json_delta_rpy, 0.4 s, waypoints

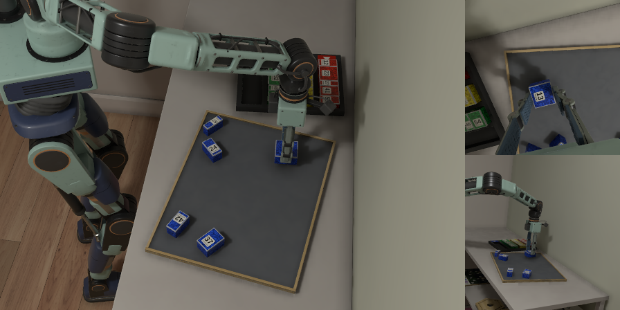R 508 -332 61, 0 -1 -100, -33 -94 1, 49. Base. Camera 113 -1249 1288, 17 59 -79, 97 -25 2

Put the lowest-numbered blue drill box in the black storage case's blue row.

{"arm": {"position": {"x": 1.7, "y": 49.2, "z": 40.6}, "rotation": {"roll": 0.1, "pitch": 0.1, "yaw": 14.8}, "grip": 0.31}, "base": {"forward": 0.0, "left": 0.1, "turn_left": 0.0}}
